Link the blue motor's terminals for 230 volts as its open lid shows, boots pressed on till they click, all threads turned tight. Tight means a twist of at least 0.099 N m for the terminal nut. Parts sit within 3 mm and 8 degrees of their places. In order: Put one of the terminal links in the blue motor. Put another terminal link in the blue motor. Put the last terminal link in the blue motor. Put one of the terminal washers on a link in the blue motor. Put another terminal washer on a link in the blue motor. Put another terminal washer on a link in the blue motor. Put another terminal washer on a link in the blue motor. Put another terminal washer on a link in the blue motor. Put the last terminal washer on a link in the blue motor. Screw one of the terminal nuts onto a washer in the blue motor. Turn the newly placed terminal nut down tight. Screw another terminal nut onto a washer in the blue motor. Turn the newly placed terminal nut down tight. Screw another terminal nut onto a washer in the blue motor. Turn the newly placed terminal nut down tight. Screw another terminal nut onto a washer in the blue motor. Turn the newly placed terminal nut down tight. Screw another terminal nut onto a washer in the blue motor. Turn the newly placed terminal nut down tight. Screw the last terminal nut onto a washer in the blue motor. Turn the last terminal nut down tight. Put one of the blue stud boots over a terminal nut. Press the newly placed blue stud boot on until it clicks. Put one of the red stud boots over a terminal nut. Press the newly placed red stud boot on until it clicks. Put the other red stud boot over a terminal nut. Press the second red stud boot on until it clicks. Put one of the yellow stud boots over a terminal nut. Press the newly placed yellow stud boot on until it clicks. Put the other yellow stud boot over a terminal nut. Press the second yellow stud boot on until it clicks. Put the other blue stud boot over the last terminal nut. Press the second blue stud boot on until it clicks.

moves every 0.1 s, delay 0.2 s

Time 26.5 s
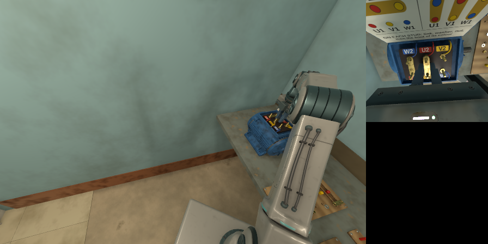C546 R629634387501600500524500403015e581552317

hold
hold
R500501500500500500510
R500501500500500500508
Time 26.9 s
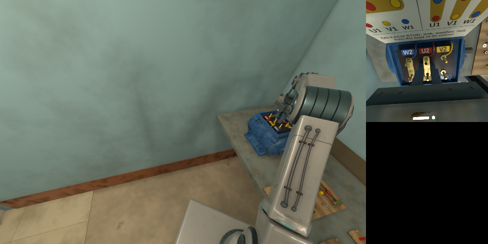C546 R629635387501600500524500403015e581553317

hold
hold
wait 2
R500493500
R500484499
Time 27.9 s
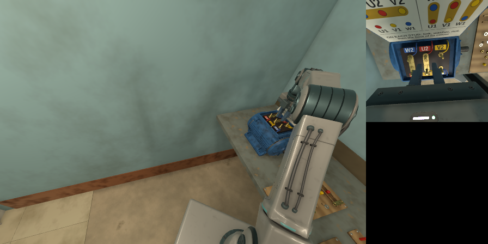C546 R630626385501600500524500403023e581550314

R526485454
R527493452
R528501452
R528506453
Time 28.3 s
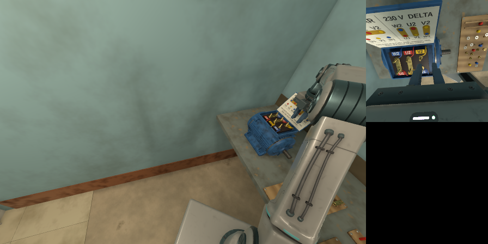C546 R641619366501600500524500403023e583541304

R527511453
R526515454
R526519455
R526521455
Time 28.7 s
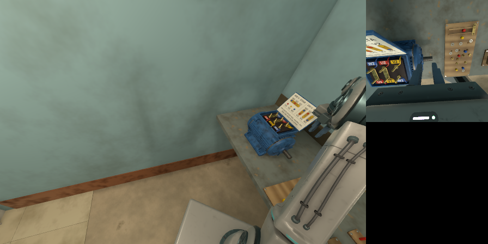C546 R651623349501600500524500403023e586537296

R525524456500501501500
R524527458
R523530459
R523531461
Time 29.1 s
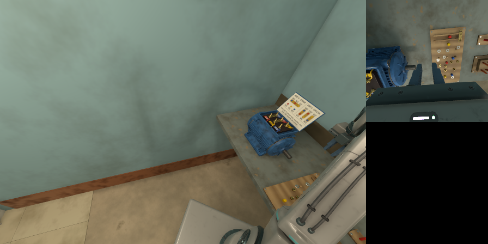C546 R662633331500600501524501403023e593538291

R522532461
R522534462
R520537464
R519539467
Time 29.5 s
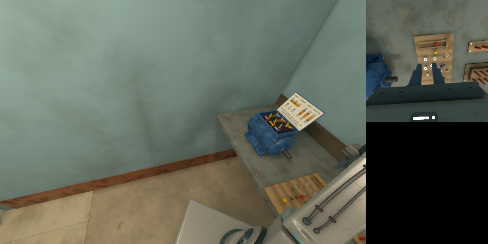C546 R671646315500600500524500403023e602542287

R517542470
R516543473
R512540479
R508534486
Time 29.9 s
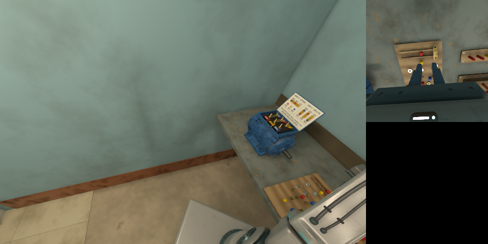C546 R679666301500600500524500403023e612550284

R504526493
R502518497
R500509499
hold
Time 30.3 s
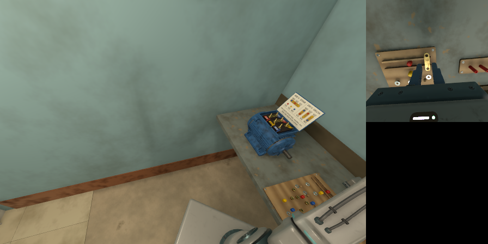C546 R681675298500600500524500403023e618557284

hold
hold
R501505500
R501510501
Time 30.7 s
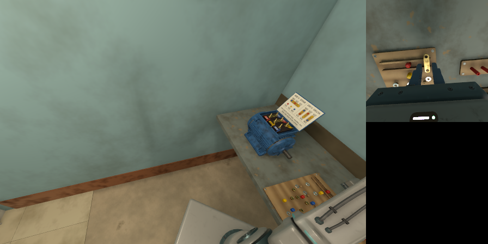C546 R681676298500600500524500403023e618557284

R500511501
R500508500
hold
R500502500
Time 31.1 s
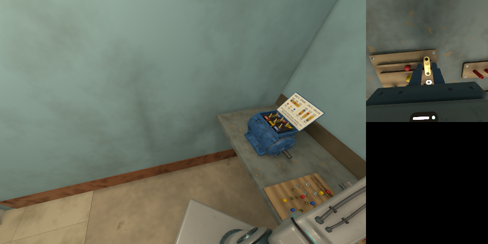C546 R681679298500600500524500403023e620559284

hold
R499500500500500500477
hold
hold
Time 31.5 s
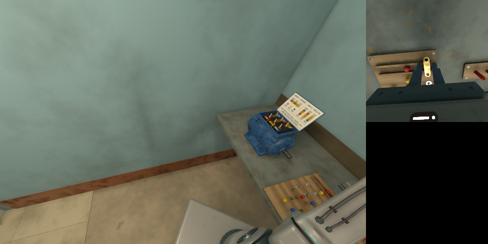C546 R681680298500600500524500403022e620560284

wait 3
R500492501
R499483503
R496471507
R492462513
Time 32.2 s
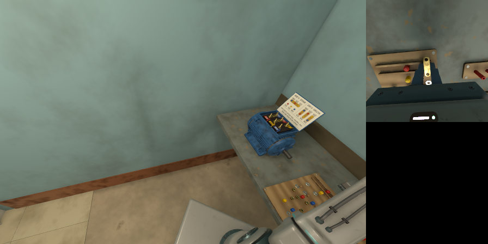C546 R681678299500600500524500403015e619558284

R488455520
R484453525
R481454530
R480456533
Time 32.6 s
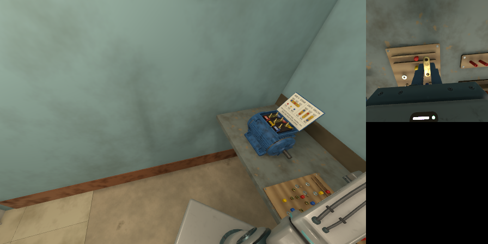C546 R677662305500600500524500403015e609548286

R479458535
R478461537
R477463538
R476465540
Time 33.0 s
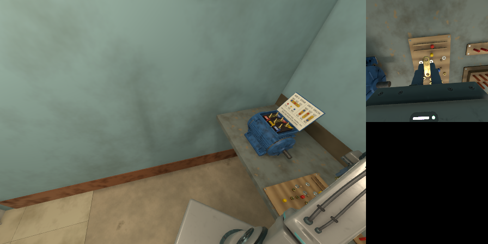C546 R667642320500600500524500403015e598540288

R475468541
R474471543
R473474544500499500500
R472477546
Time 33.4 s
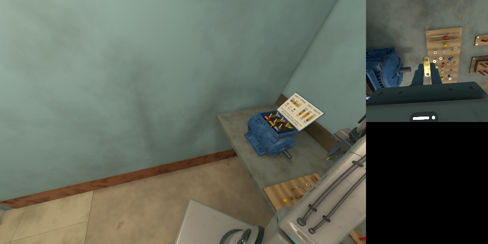C546 R658630335500600500524500403015e589537292

R471481547
R470487548
R470495548
R471502548
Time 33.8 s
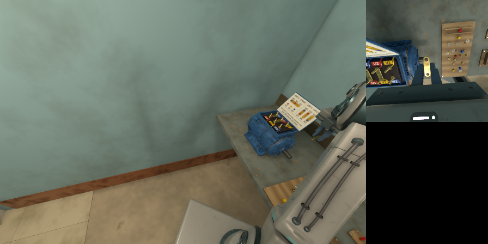C546 R646621354500600500524500403015e584537298

R475509542
R480513534
R486514522
R491511514500500499500
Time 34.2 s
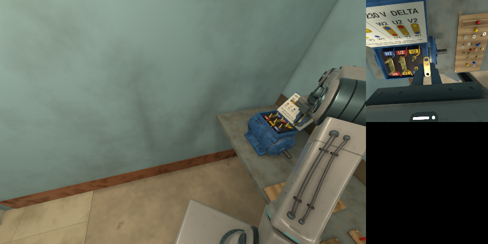C546 R635623372500600500524500403015e581543307

R496506507
hold
hold
R500500499
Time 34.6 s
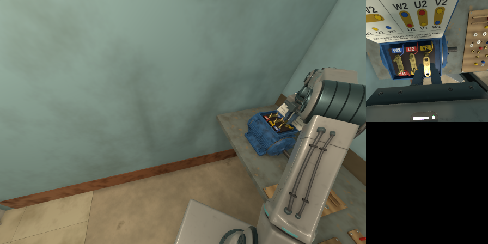C546 R632626377501600500524500403015e580545310

hold
R500502499
R500504499
R500506499500500501500
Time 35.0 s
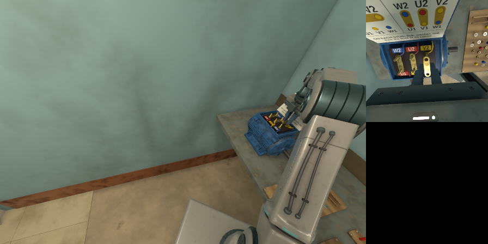C546 R632627377501600500524500403015e580545310

R500506500
R500505500
R500505500
R500505500
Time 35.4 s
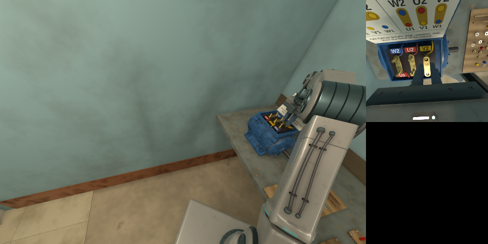C546 R632629377500600500524500403015e581546310

R500505500
R500505500
R500505499
R500505500
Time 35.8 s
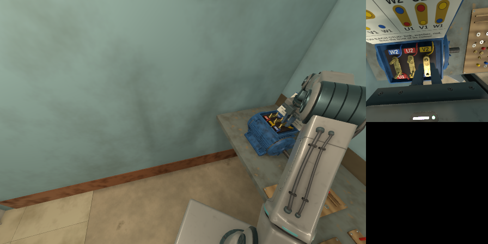C546 R632632377500600500524500403015e581546311

R500505500
R500505500
R500505500
R500505500
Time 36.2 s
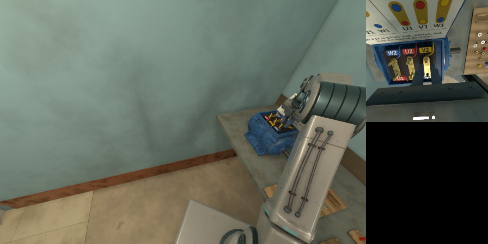C546 R632633377500600500524500403015e581547311

R500505499
R500503499
hold
hold
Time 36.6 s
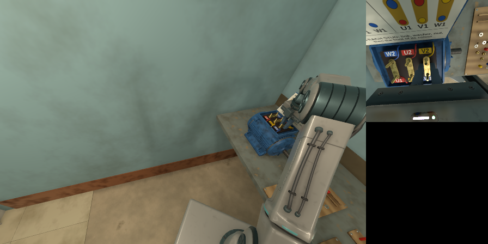C546 R632635377500600500524500403015e581547311

R500501500500500500510
R500501500500500500508
hold
hold
hold
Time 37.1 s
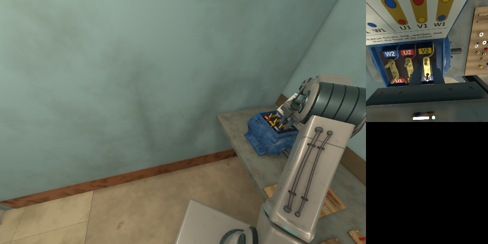C546 R632635377500600500524500403023e581547311

hold
R501493500
R501484500
R502472497
R503466491500500500503
R511471476
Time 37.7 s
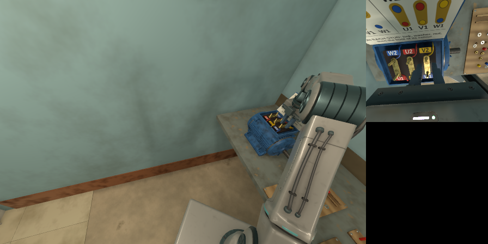C546 R632629377500600500524500403023e581545310

R518483461
R523499452
R522510451
R521520453
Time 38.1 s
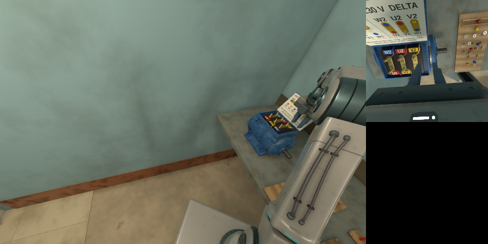C546 R638622363500600500524500403026e581538301

R520525455
R519530457500500500500
R519533459
R518536461
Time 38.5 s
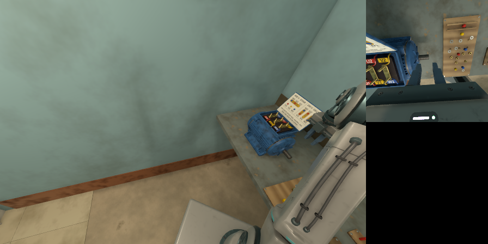C546 R648633342500600500525500403026e585536294

R516539464
R514542467
R513545470
R512547475
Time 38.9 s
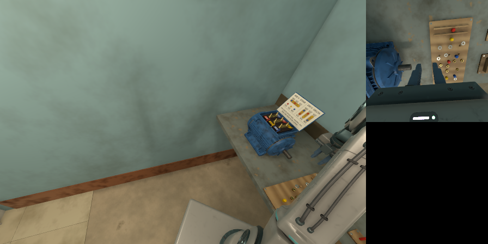C546 R654648329500600500525500403026e592539292

R509548479
R506544486
R503538491500500500500
R501528496
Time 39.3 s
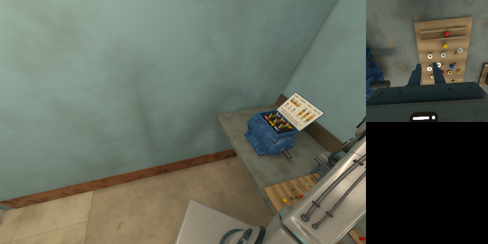C546 R658667321500600500524500403026e602546294

R500519498
R500509500
hold
hold
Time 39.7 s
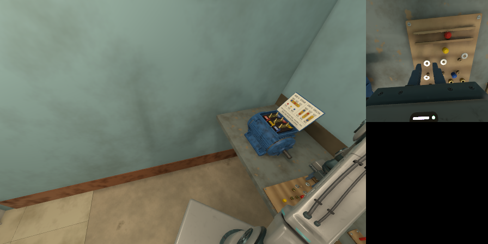C546 R658676319500600500525500403026e606551295

hold
R500505500
R500510500
R500512500
R500509500
hold
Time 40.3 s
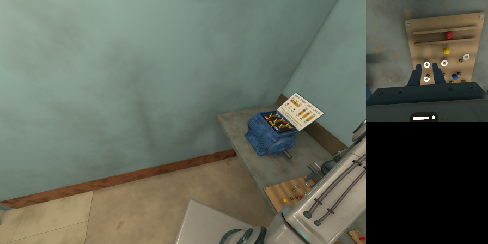C546 R658679319500600500525500403026e607553296

R500501500
R500500500500500500474
hold
hold
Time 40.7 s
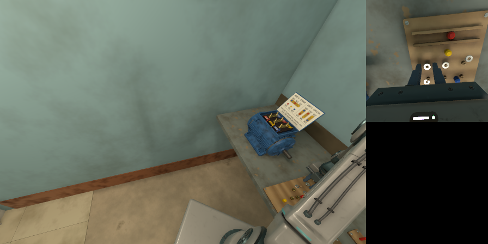C546 R658680320500600500525500403026e608554296

hold
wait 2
R500493500
R500483500
R500469502
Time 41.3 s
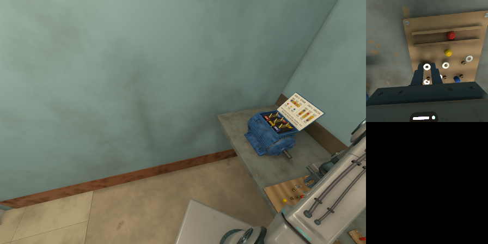C546 R658679319500600500525500403017e607553296

R499458504
R497450509
R495446513
R494445519
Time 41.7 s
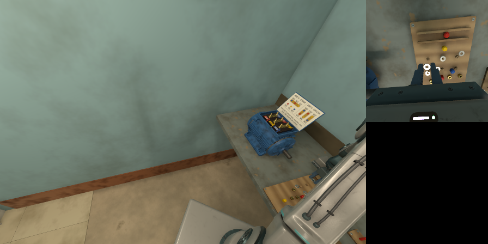C546 R658664321500600500524500403017e600545293

R493447524
R491451529
R489454533
R487458538
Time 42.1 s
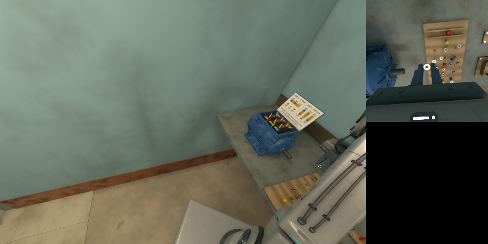C546 R655642330500600500524500403017e591537291

R486463543
R485469547
R484474549
R483479551
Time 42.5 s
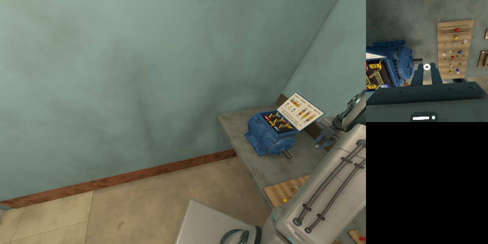C546 R649626347500600500524500403017e585537295

R482484553
R482490554500500499500
R482495555
R482502555
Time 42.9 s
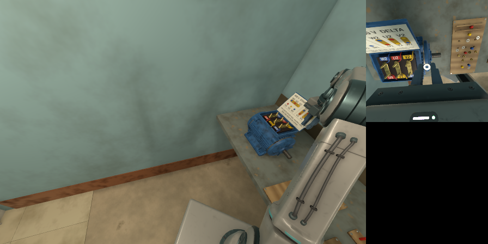C546 R641619369500600500524500403017e584543305

R482508553
R485514546
R488517537
R492516524
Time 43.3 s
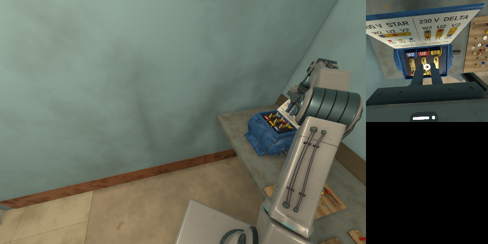C546 R634621390501600499524499403017e584556318

R495513515
R498507506
hold
hold
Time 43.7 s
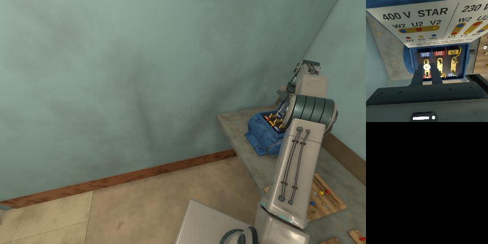C546 R631626398501600500525500403017e585564323

hold
R500500500
hold
R500501500
R500503500
R500505500
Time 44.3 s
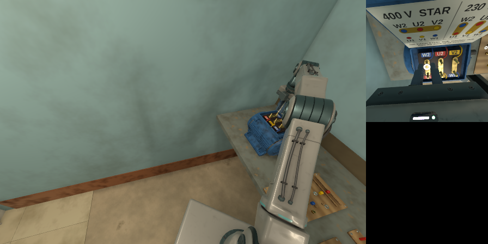C546 R631626398501600500525500403017e585564323

R500506500
R500506500
R500505500
R500505500
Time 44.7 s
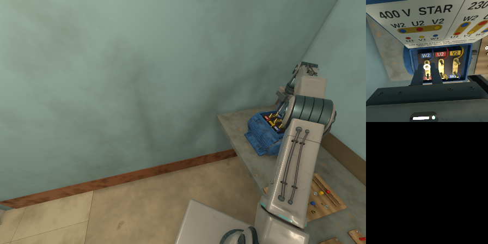C546 R631628398501600500525500403017e585564323

R500506500
R500506500
R500506500
R500505500
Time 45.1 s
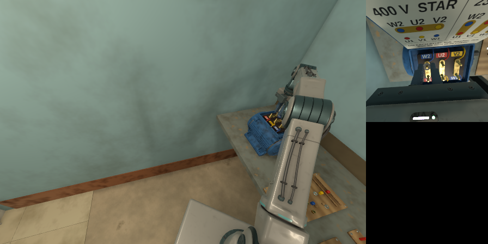C546 R631631398501600500525500403017e585564323

R500505500
R500505500
R500505500
R500505500
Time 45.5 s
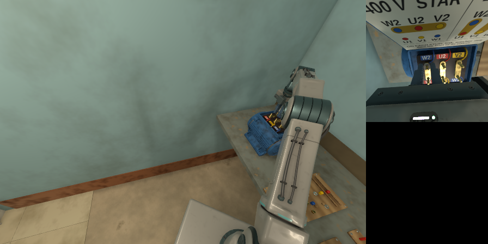C546 R631633398501600500525500403017e585565324

hold
hold
R500501500500500500510
R500501500500500500508
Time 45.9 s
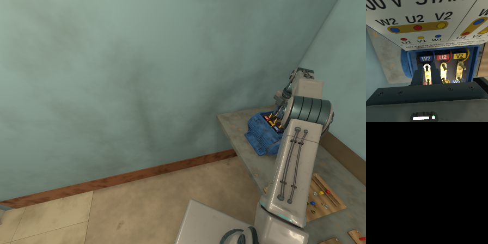C546 R631634398501600500525500403017e585565324

hold
hold
hold
hold
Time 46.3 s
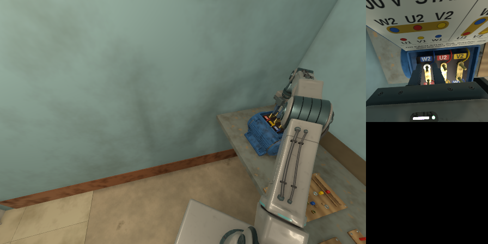C546 R631635398501600500525500403025e585565324

R500492500
R501484499
R502473493
R505467485
R510467470
R514475456
